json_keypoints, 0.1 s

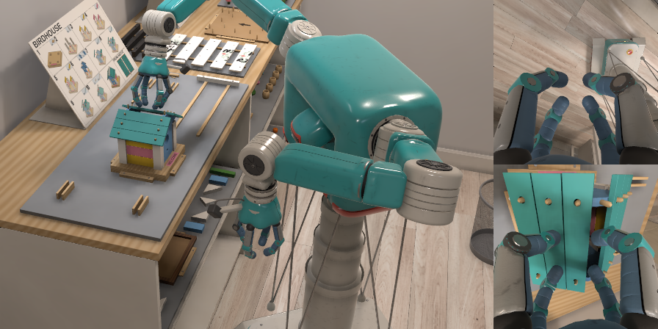R 464 -308 183, 22 34 -91, 94 17 29, 46, tips 0 -30 123, 30 0 123, 0 30 123, -30 0 123. L 388 359 216, 0 0 -100, 70 -72 0, 26, tips 0 19 123, 20 0 123, 0 -20 123, -20 0 124. Base. Camera 743 1270 1083, -28 -78 -57, -95 31 4
{"right": {"points": [438.0, -348.3, 292.6, 433.0, -313.0, 173.3, 495.7, -302.0, 192.5], "thumb": [0.0, -30.1, 123.3], "index": [30.2, 0.0, 123.1], "middle": [0.0, 29.8, 123.1], "ring": [-30.2, 0.0, 122.9]}, "left": {"points": [387.9, 358.7, 336.1, 403.7, 342.2, 216.1, 371.6, 375.3, 216.2], "thumb": [0.0, 19.4, 123.4], "index": [20.2, 0.0, 122.6], "middle": [0.0, -20.1, 122.7], "ring": [-19.8, 0.0, 123.6]}, "base": [0.0, 0.0, 0.000]}

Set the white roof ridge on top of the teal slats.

{"right": {"points": [441.9, -341.8, 300.3, 436.7, -306.6, 181.0, 499.5, -295.4, 200.1], "thumb": [0.0, -29.8, 123.3], "index": [29.7, 0.0, 123.0], "middle": [0.0, 29.3, 123.0], "ring": [-29.9, 0.0, 122.9]}, "left": {"points": [387.8, 358.7, 336.1, 403.7, 342.2, 216.1, 371.5, 375.3, 216.2], "index": [20.3, 0.0, 122.6], "middle": [0.0, -21.0, 123.2], "ring": [-20.2, 0.0, 123.4]}}
